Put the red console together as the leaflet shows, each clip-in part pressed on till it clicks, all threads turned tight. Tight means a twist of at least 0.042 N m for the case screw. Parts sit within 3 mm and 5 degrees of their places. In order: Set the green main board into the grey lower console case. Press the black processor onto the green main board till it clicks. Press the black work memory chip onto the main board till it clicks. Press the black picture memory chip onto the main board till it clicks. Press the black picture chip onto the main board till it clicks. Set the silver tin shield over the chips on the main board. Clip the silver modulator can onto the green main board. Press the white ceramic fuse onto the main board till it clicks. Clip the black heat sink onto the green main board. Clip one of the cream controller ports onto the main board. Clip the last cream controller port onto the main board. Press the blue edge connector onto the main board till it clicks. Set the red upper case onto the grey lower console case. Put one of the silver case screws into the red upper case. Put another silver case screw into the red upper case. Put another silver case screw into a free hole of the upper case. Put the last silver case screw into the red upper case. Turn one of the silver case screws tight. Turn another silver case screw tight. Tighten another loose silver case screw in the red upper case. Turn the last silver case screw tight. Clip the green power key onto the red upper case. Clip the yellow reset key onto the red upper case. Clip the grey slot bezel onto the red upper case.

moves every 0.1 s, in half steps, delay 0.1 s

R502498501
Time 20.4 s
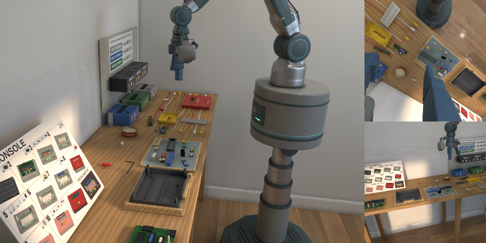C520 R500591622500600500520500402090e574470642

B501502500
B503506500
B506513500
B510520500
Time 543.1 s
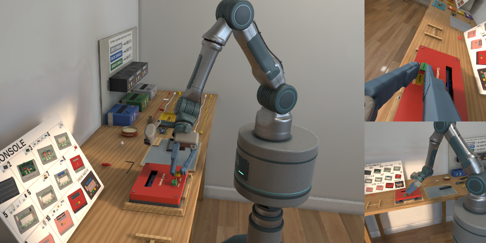C520 R498645515486565425401495515014e549519583

R499498502
hold
hold
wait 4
R498502499499502502500
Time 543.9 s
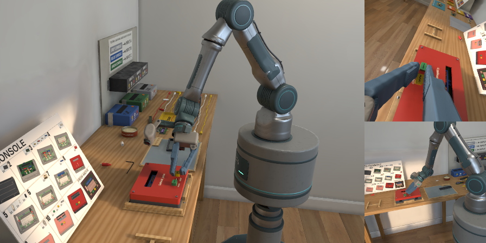C520 R498645515486565425401496515014e548519583

R495508497498504504500
R496510498
R500508500
R502504501499500502500
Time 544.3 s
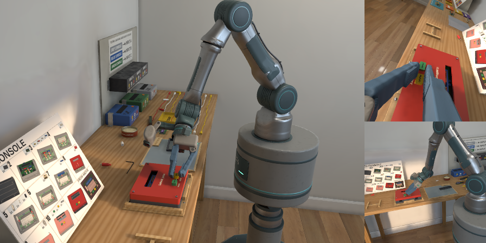C520 R497647514483564425402494517014e547521582

R502504501499500502490
R502506501
R502506501
R501510498
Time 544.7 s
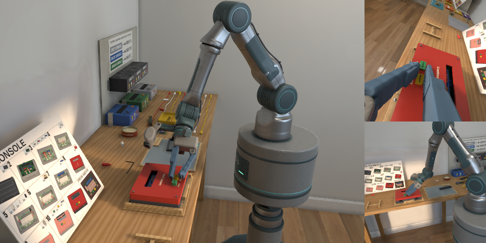C520 R497648514483563425402494517014e546521582

R501514498
hold
R501510498
hold
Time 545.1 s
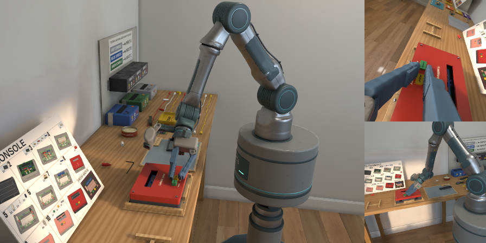C520 R497649514483563425402494517014e545522581

hold
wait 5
R503504499
R502496501
R503488503
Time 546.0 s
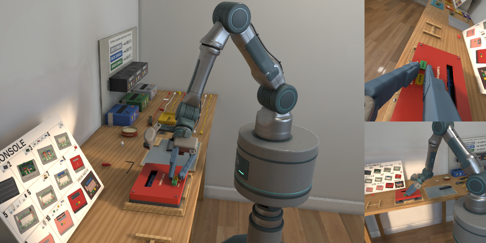C520 R497649514483564425402494517014e546522581

R503482503
R505484504
hold
hold
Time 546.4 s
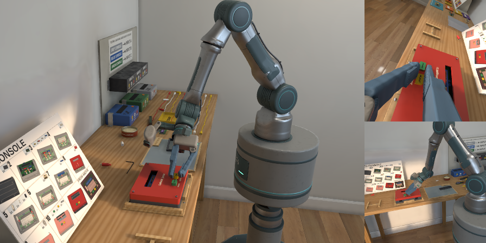C520 R497647514483564425402494517014e547520582

hold
hold
hold
R501496503
hold
hold
R501498503
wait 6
R502498501499502502500
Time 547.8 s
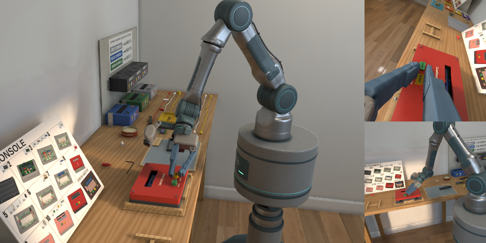C520 R497647515483564425402494517014e547520583

R502500501
R502502501
R502504501499500502500
R502504501
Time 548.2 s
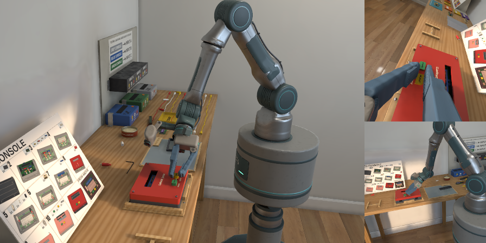C520 R497647515482563425402493518014e547521582

R502504501500500500506
hold
hold
hold
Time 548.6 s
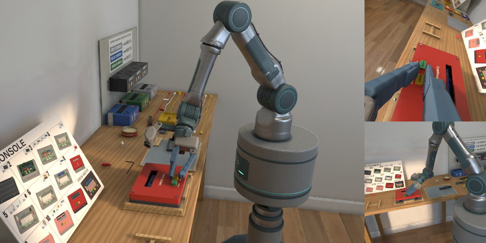C520 R497648515482563425402493518014e546521582

hold
hold
R504498502
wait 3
R501498503
hold
R501498503500502500500
hold
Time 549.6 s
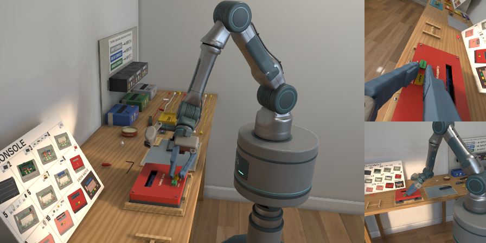C520 R497648515481563425402493518014e546521582

R502498501500500500490
R503502499
R501506498
R502512496
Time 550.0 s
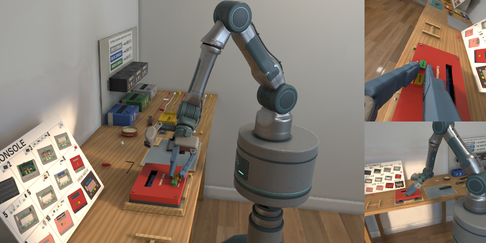C520 R497648515481563425402493518014e546521582

R500516496
hold
hold
hold
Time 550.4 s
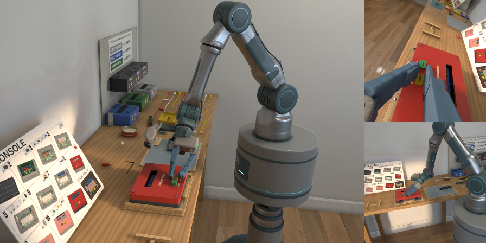C520 R497648515481563425402493518014e546522581

R503506499
R504500502499500502510
R504498502499500502505
hold
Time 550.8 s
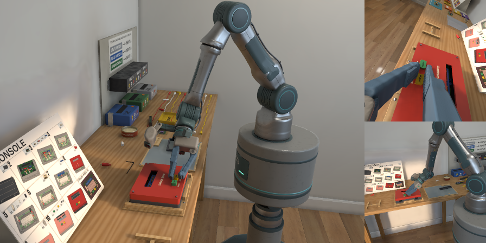C520 R497648515481563424402493518014e546521582

hold
hold
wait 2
R502496501
R499494502
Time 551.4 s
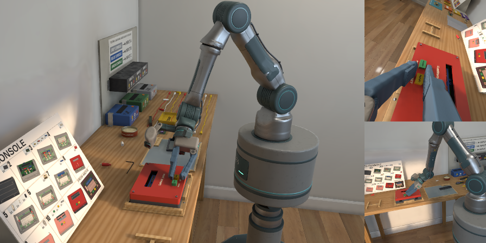C520 R497649515481563425402492518019e546521582

R499484502
R500476504500500500519
R502470521
R499470539503498499500
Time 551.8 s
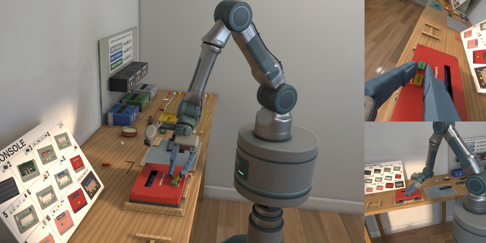C520 R497645515481563425402492518029e548519584

R498478567506498501500
R494488590509498500500
R494494603509498500500
R493498605509498500500
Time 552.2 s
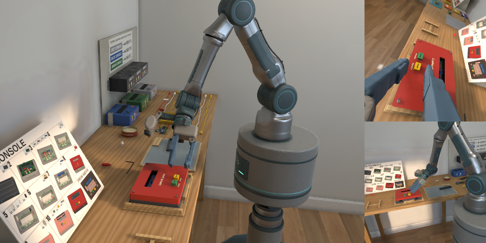C520 R496642530482566427402491516038e551515594

R494498603509498500500
R496498604509498500500
R495500606509496500500
R495500606511496501500
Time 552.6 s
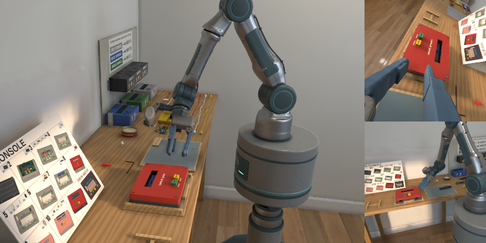C520 R494642552483570431401490514038e552513605

R493498605511498501500
R494498603511498501500
R494498603509498500500
R494498603509498500500
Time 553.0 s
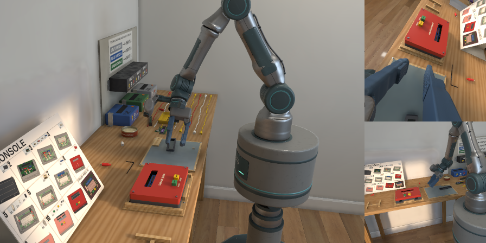C520 R492642575484575435401489511038e553512614

R493500605511498501500
R494500603511498501500
R495502597512498499500
R495506588509498500500
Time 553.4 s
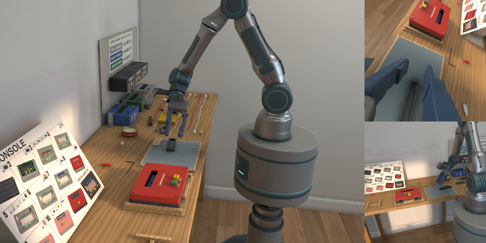C520 R490642597485579440401488509038e553513623

R497514563507498499500
R498520537504498500500
R500516513
hold
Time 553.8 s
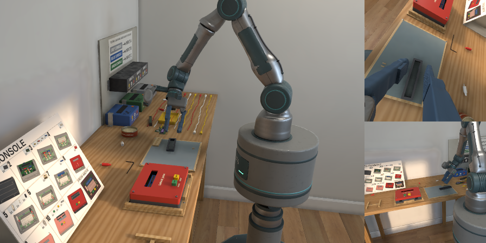C520 R489645609486581443401488507038e551515628

hold
R503496499
hold
hold
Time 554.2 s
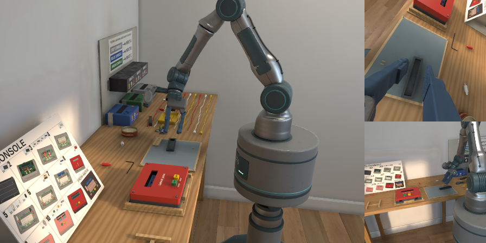C520 R489646609486581443401488507038e551515628

R502498496
hold
R502498496
hold
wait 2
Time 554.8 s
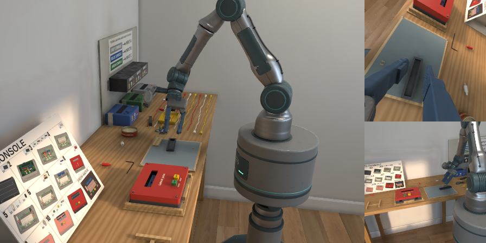C520 R489646608486581443401488507038e551515628

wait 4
R503516499
R502536496
R502550496
R502550496502500501500
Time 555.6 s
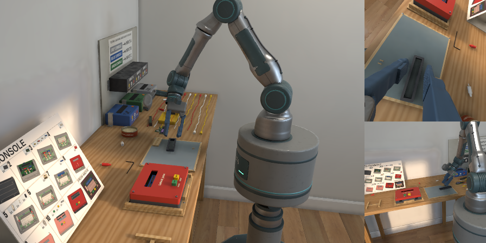C520 R489652608486581443401488507038e546519629

R503540497
R503526497
R505510498
hold
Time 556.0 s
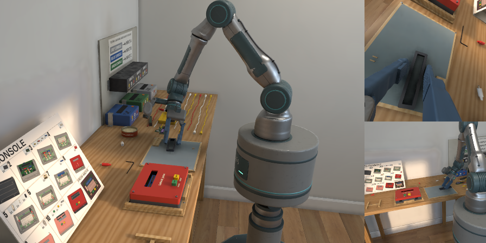C520 R489659608486581443401488507038e542522630

hold
hold
R501498498500500500490
hold
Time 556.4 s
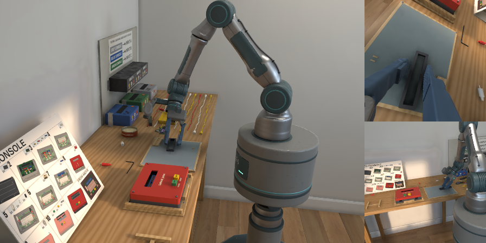C520 R489659608486581444401488507037e542522630

R503498499
hold
hold
hold
R503490499
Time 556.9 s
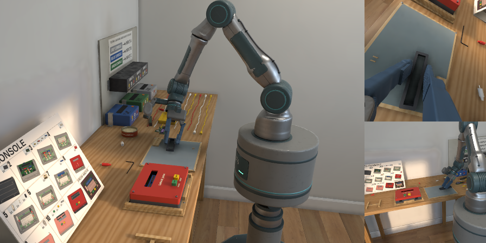C520 R489659608486581443401488507030e542522630

R502478496
R501460489
R498448475
R495454458
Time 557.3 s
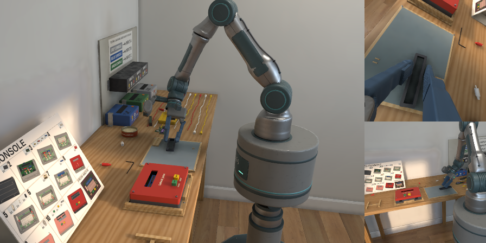C520 R489653607486581444401488507028e547518627

R495476467
hold
hold
hold
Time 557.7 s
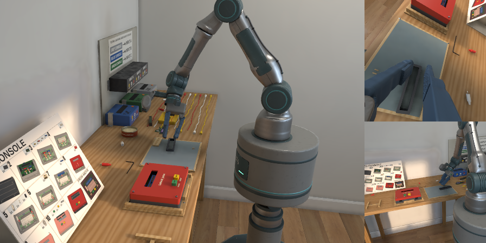C520 R488649601486581444401488507028e548516625

hold
hold
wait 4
R503484512500500500510
R505472527
